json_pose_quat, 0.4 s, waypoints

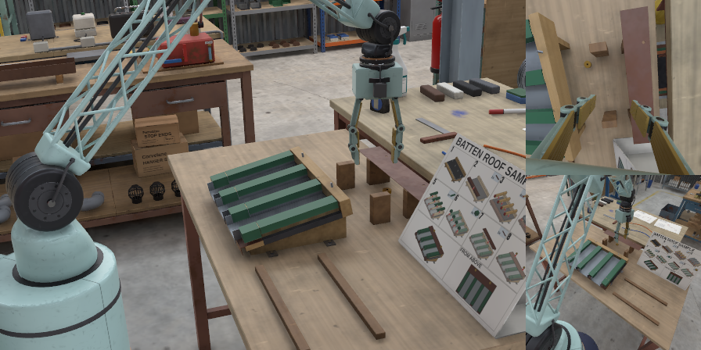R 725 -491 148, -5 -1 -100, 48 -88 -2, 88. Base. Camera -902 -1069 816, 80 46 -38, 47 -88 -6
{"arm": {"position": [0.725, -0.491, 0.148], "rotation": [0.003, -0.969, -0.246, 0.025], "gripper": 0.088}, "base": [0.000, 0.000, 0.000]}

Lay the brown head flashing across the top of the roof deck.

{"arm": {"position": [0.798, -0.526, 0.131], "rotation": [-0.001, -0.929, -0.369, 0.002]}}
